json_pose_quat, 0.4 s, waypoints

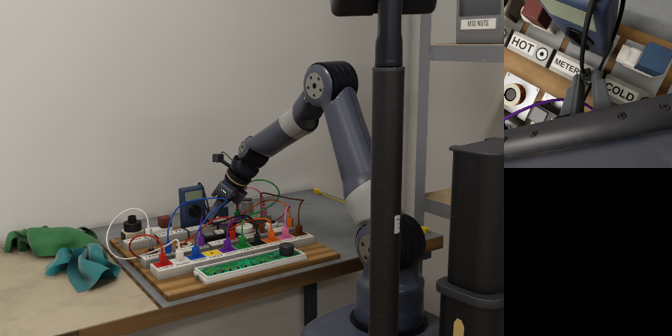R 619 87 66, 48 32 -82, 56 -83 0, 13. Base. Camera -724 911 547, 79 -57 -22, -59 -81 -3
{"arm": {"position": [0.619, 0.087, 0.066], "rotation": [0.088, -0.912, -0.278, -0.290], "gripper": 0.013}, "base": [0.000, 0.000, 0.000]}

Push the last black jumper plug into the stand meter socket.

{"arm": {"position": [0.619, 0.087, 0.056], "rotation": [0.088, -0.912, -0.278, -0.289], "gripper": 0.000}}
